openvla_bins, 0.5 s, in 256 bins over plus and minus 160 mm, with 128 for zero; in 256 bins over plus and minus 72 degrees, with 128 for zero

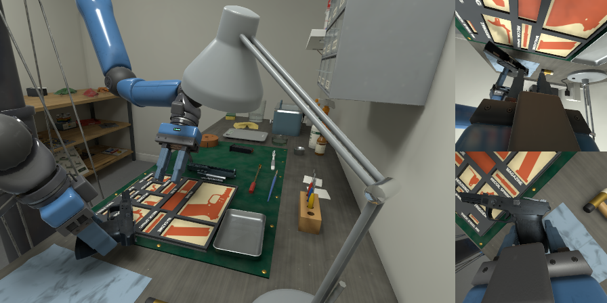R -233 154 455, 31 74 60, 65 30 -70, 55. L -135 57 563, -20 92 -33, 97 14 -22, 30. Base. Camera 374, 5 -94 -34

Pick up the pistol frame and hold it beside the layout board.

128 128 128 128 128 128 124 128 128 128 128 128 128 80 132 110 128
